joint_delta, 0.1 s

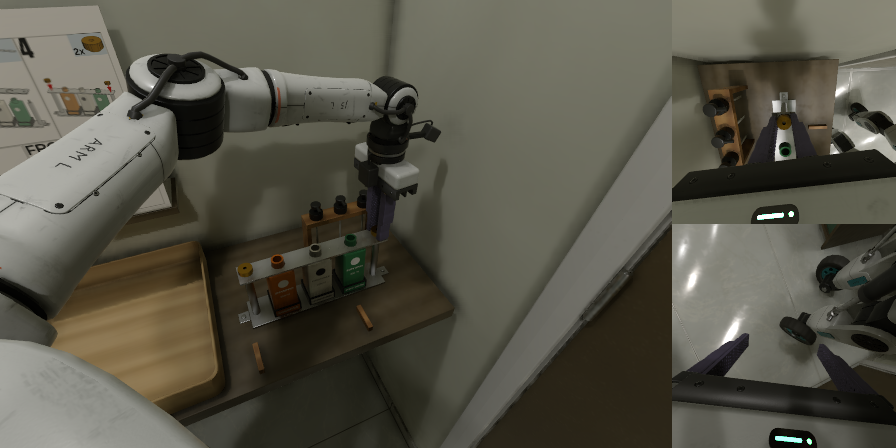R joints -48 5 27 59 -111 47 -16, -136 -317 484, 2 35 -94, 89 42 18, 128. L joints 98 25 -111 56 -74 80 -1, 606 236 941, 0 0 -100, -48 -88 0, 25. Torso joints 392. Base. Head 32 40. Camera 142 45 1370, 65 41 -64, 53 -85 0

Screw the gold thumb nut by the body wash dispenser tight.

L491503520501483508248475 B500500500
